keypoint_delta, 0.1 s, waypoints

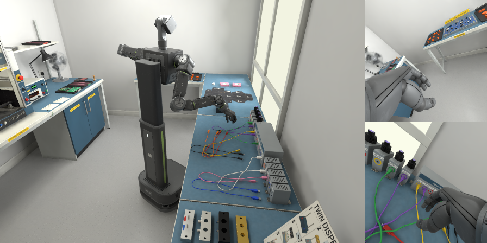R 345 762 1449, 9 99 6, 92 -5 -38, 25, tips 12 20 105, 20 58 105, 5 58 105, -8 33 55, -18 32 50. L -360 666 2292, 7 100 5, 52 0 -86, 26, tips 13 -20 104, 20 -59 106, 5 -59 105, -8 -34 56, -18 -33 50. Base. Camera 1698, -1 46 89, 100 1 0

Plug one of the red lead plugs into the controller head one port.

R491523505496500502505500499t500500500i500501501m500500500l501500498 L500500500503500496498500504t500500500r500500500l500500500 B500500500
